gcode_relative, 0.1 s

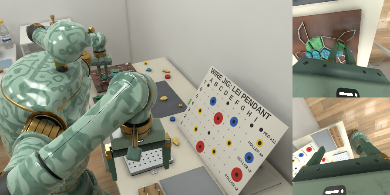R 419 -399 314, 0 1 -100, -97 -26 -1, 110. L 154 508 47, 1 0 -100, -100 -6 -1, 24. Base. Camera 473 -843 812, -6 83 -56, 100 3 -5

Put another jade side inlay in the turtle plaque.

T2 G91 G1 X-0.2 Y0.3 Z-3.4 A0.1 B-0.2 C0.0 S14.9
